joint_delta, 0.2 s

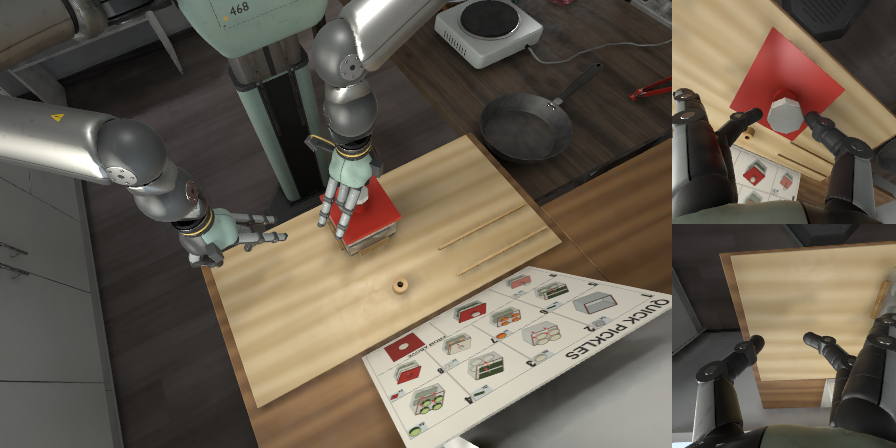R joints 112 52 -120 121 -73 6 64, 448 -272 163, -1 0 -100, -2 100 0, 45, tips 0 -32 144, 23 100 132, 0 30 146, -23 103 129. L joints 106 11 -110 107 -70 11 126, 447 5 167, -1 0 -100, -52 85 1, 49, tips 0 34 145, 23 -96 135, 0 -33 146, -23 -103 129. Torso joints 807. Base. Camera 777 -138 761, -43 11 -90, 44 89 -10

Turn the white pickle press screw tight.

R500500500500500501500501t500500500i500503497m500500500r500499500 L492501510497487495757498t500498500i500493494m500500500r500501501 B500500500
